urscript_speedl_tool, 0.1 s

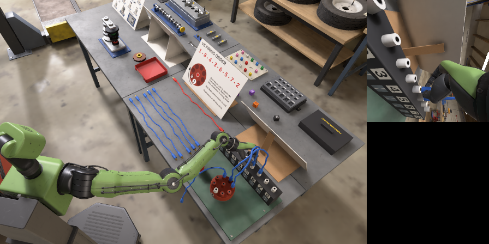R 336 1140 584, 44 69 -57, 85 -11 52, 2, tips 14 35 123, 16 60 125, 7 45 63, -10 43 56. Base. Camera 2113, 0 81 58, 100 0 0

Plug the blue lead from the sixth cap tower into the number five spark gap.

speedl(in_tool([0.014, -0.003, 0.014, 0.05, -0.05, 0.08]), a=5)
rq_move(255)
set_thumb([0.000, 0.000, 0.000])
set_index([0.000, 0.000, 0.000])
set_middle([0.000, 0.000, 0.000])
set_ring([0.000, 0.000, 0.000])
set_base([0.000, 0.000, 0.00])
